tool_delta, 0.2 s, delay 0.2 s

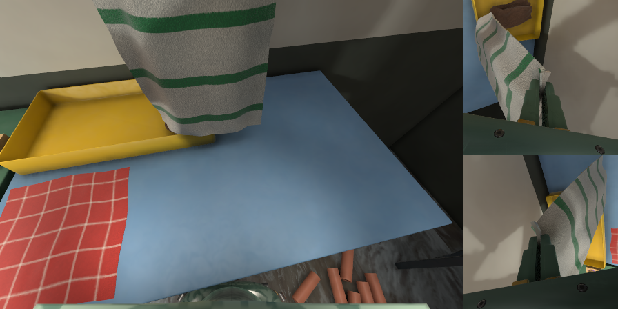R 46 -95 311, -25 81 54, 8 57 -82, 3. L -178 -67 292, 17 80 58, -8 -57 82, 6. Base. Camera 1204, 0 82 57, 100 0 0

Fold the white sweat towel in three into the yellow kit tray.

R504499500500500500497 L502500501500501500499 B491539510
